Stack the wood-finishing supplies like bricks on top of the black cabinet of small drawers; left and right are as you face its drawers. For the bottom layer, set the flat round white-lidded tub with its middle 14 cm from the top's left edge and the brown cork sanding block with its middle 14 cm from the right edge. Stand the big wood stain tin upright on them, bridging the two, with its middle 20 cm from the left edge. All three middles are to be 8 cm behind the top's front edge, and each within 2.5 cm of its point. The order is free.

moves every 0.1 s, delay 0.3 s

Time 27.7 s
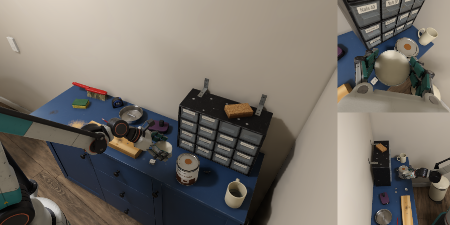C542 R500698416573567514520499402090e382586350

R518450513500496499500
R522452516501496499500
R526456518501496499500
R529460519501496499500
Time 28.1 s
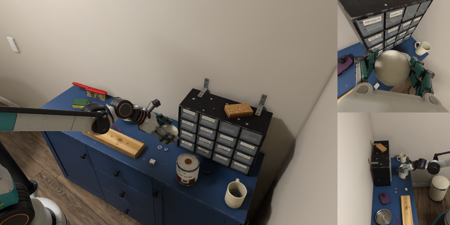C542 R505679420572567517523500403090e374585344

R534465521500496498500
R537470524500495499500
R540478526501495499500
R542484527501496499500
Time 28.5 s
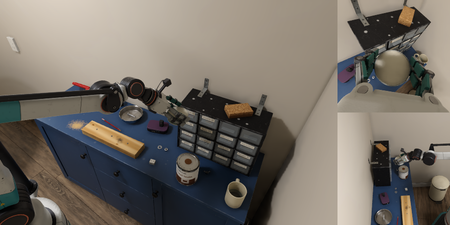C542 R516659428571567522529500404090e378586346

R543491527501497499500
R543497527501497499500
R541504525
R537509523500498499500
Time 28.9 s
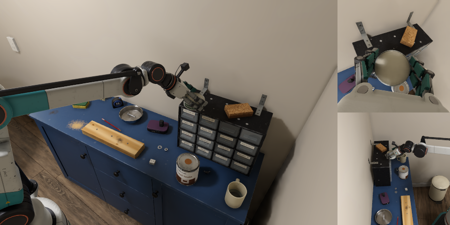C542 R536647441569567527536500407090e392589356

R526511516
R514510509
R504505503
hold
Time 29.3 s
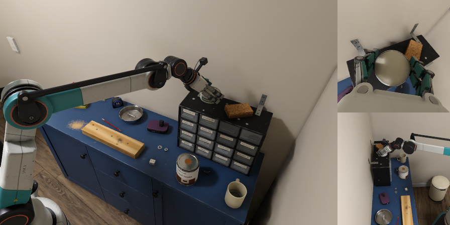C542 R554649453569567529540500408090e410597367

R499499498
hold
hold
hold
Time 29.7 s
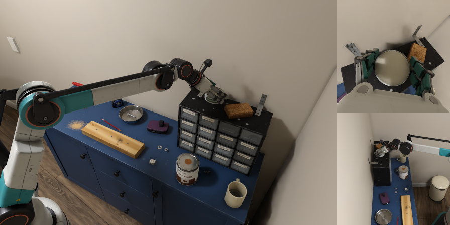C542 R559652455569566530540500408090e414600369

R498503498500503500500
R497509498500507500500
R497512498501508501500
R497513497501508501500
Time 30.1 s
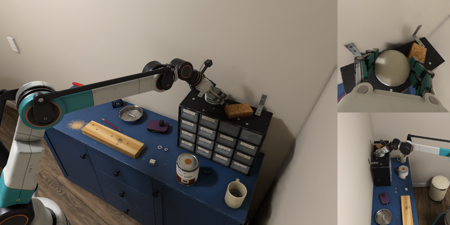C542 R559653455569566529539500408090e414600369

R498511497500506500500
R498508498500503500500
R498505498
R499502498500500500516
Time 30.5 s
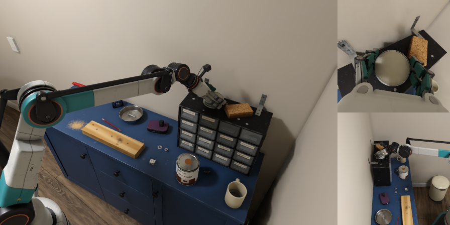C542 R558659455571566522530501404090e414601371

hold
R499499499
hold
hold
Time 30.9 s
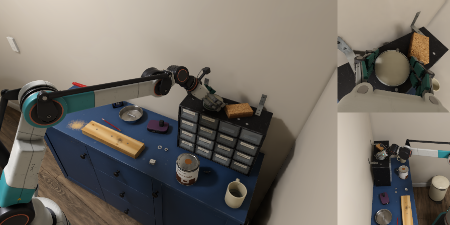C542 R558662455572566520527500404090e414601372

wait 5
R499498498
hold
hold
hold
R493490497
R486481495
R478472491
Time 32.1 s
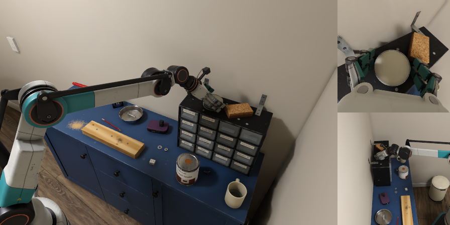C542 R558662455572566520527500404106e414601372

R472468486500500500514
R468476477
R467488468
R468502463
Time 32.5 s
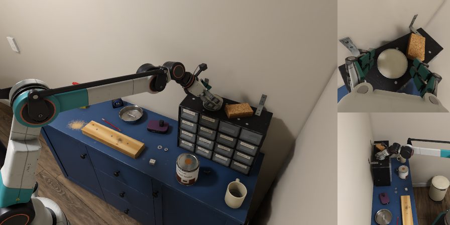C542 R554657453572566520527500404106e409598369

R469513462500501499500
R471522464
R472527467
R474531468500500500500
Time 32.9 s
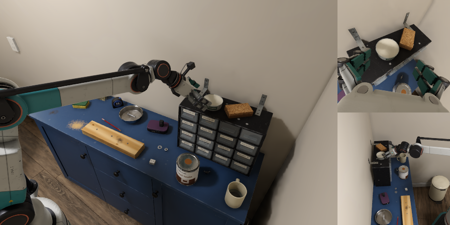C542 R538650440572566521527500404120e394590358

R476533469
R477535471500501500500
R477537473
R479539475
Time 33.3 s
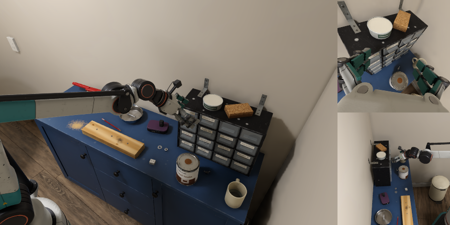C542 R526662426573565520527500404120e383586349

R480539475
R481540477500500500500
R481540478
R483539479
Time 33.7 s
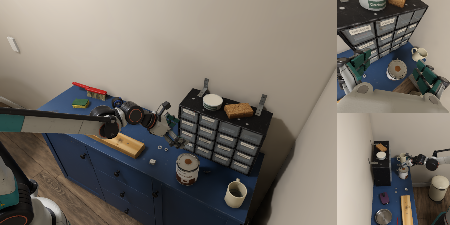C542 R517677416574564520526500403120e379586346

R485536481
R489526486
R492516491
R495507495
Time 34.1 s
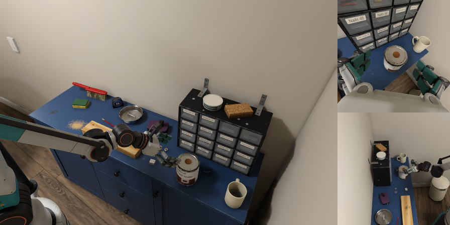C542 R509695406575563521526500403120e382586347

hold
R500499499
hold
hold
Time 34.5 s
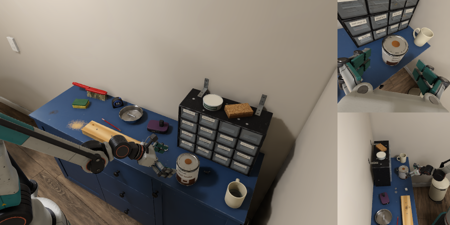C542 R504706401574564520526500403120e387587349

hold
R506504500
R513510502500500499500
R521516504
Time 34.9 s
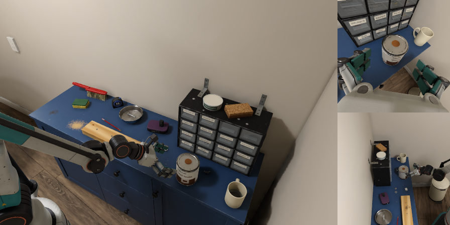C542 R504706401574564520526500403120e387587349

R523520505
R525521506
R525520506
R523518505
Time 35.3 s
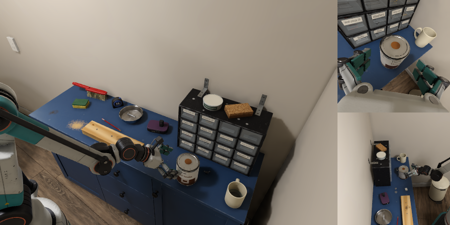C542 R511712402575563520526500403120e395589354

R521516504500500500495
R516513504
R512510503
R508506501
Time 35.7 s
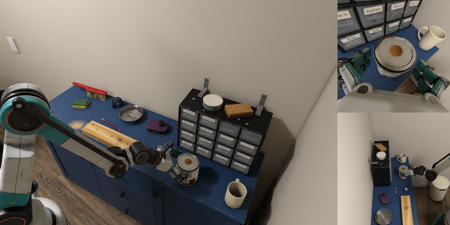C542 R522722405575563520526500403120e410596360

R505503500
hold
hold
R499498499500500500477
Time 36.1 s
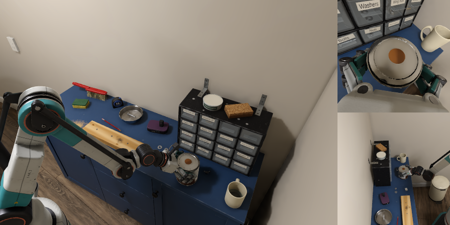C542 R527726407575563520526500403115e417600363

hold
hold
hold
hold
hold
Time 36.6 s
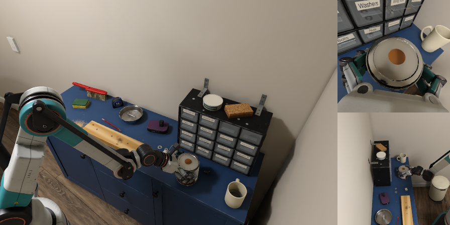C542 R528726407575564520526500403112e418601364

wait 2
R501488499
R503475500
R503459500
R502446500
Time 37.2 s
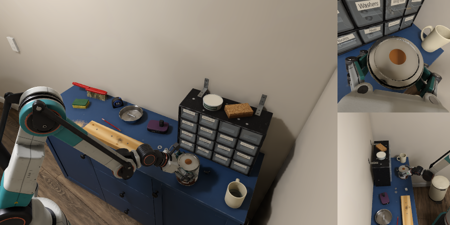C542 R528726407575564520526500403106e418601364

R503441500
R505442502
R506443504
R506443505
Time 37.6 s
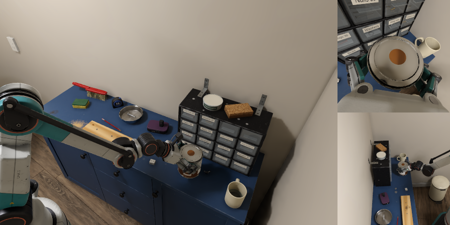C542 R530708408574565520526500403106e407594358

R505443505501499499500
R505443506
R506443507501499500500
R508444509500498500500
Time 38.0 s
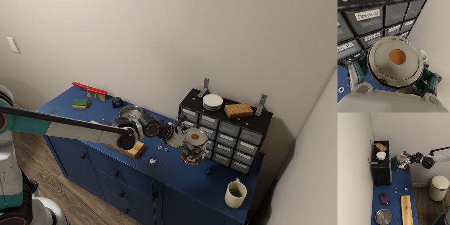C542 R532687409574564520526500403106e393589352

R511445511500498499500
R513447514501498499500
R517450517
R522453520501498500500
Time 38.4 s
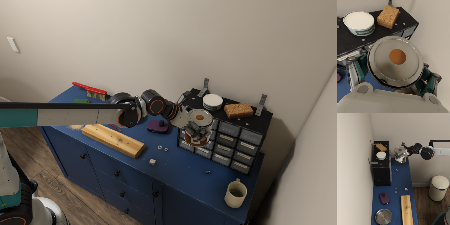C542 R536660414572565522528500404106e386587348

R527459525501498500500
R531466529502498499500
R534475532502498499500
R536483533501498500500
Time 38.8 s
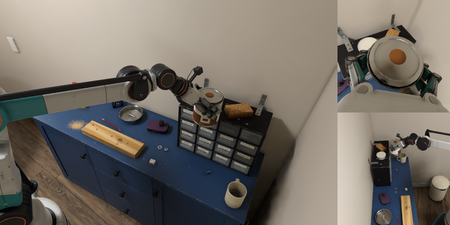C542 R545639423571566524531501405106e391588351

R536492533
R533499531501499499500
R524503522
R514504512
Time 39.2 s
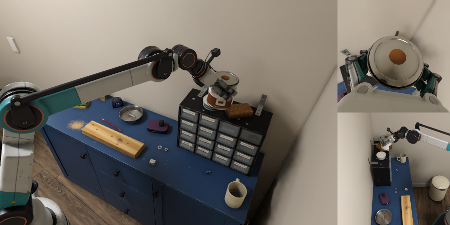C542 R562631438570567527533503406106e408595361

R504501504
hold
R498497498
hold
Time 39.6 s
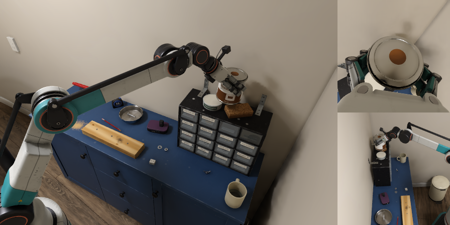C542 R572634447570566527534503406106e421604369

hold
hold
R496505498
R494515499501500499500
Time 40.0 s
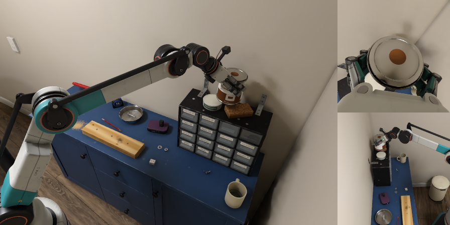C542 R572634447570566528534503406106e422605370

R494516499
R495511499
R497505498500500500500
R498501498
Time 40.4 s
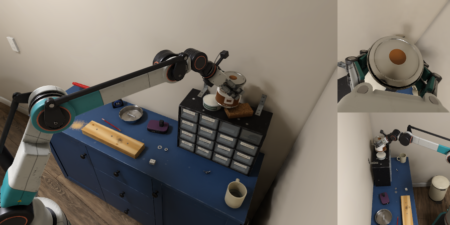C542 R571640447571565528534503406106e420603369

R498498498
hold
hold
R500499499500500500514
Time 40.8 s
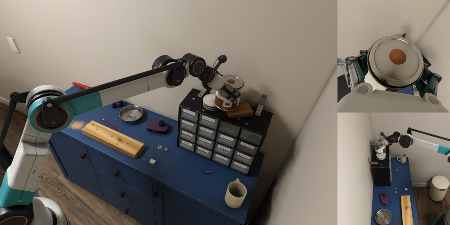C542 R570643447571565528534503406106e419603369

hold
hold
hold
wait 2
R495496497
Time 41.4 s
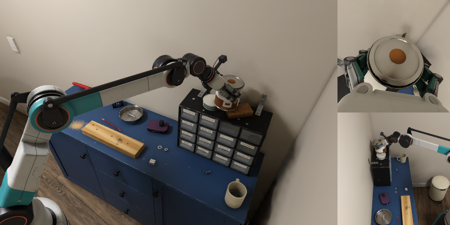C542 R570643447571565528534503406108e420603369

R487490494
R480485490
R476482489
R471479487
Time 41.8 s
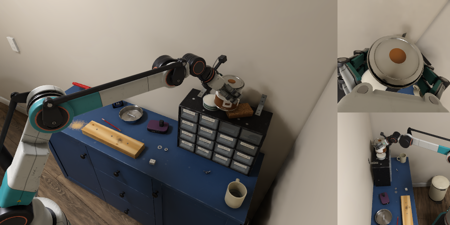C542 R570643447571565528534503406120e419603369

R465475485
R462473483
R463473484
R470478487
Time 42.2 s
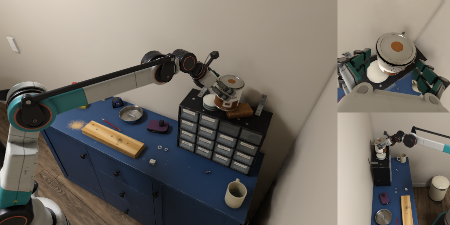C542 R561637444571565528534503406120e409596363

R479484490
R488491494
R495495497
hold
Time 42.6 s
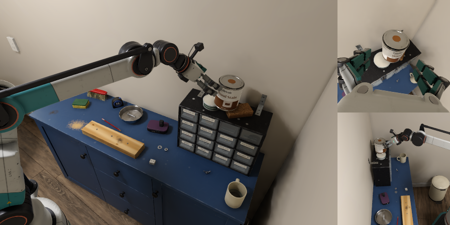C542 R545626438571565528534503406120e395590356

hold
hold
hold
hold
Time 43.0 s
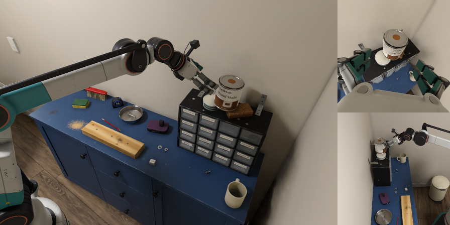C542 R541623436571565528534503406120e393589354

hold
hold
hold
hold
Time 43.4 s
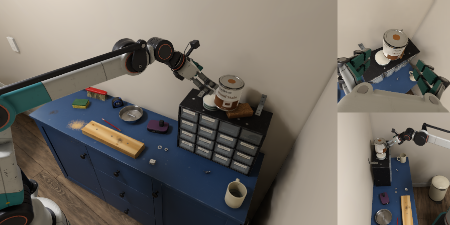C542 R541623436571565528534503406120e393589354

hold
hold
hold
hold
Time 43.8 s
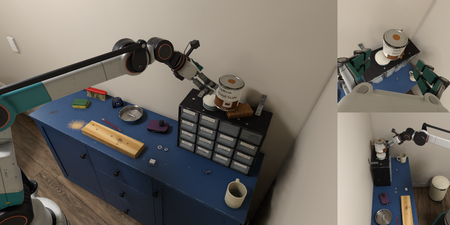C542 R541623436571565528534503406120e393589354

done
